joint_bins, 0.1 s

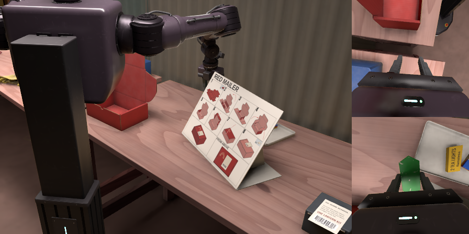R joints 95 52 -117 71 -62 2 -41, 585 -417 128, 15 -8 -98, -46 -89 0, 51. L joints 95 22 -132 43 -67 52 -10, 600 260 151, -19 -28 -94, -83 56 0, 44. Torso joints 856. Base. Camera -887 -420 724, 89 10 -45, 12 -99 1

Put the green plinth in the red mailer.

129 131 131 146 123 120 143 105 128 128 128 128 128 128 128 101 128 128 128 128
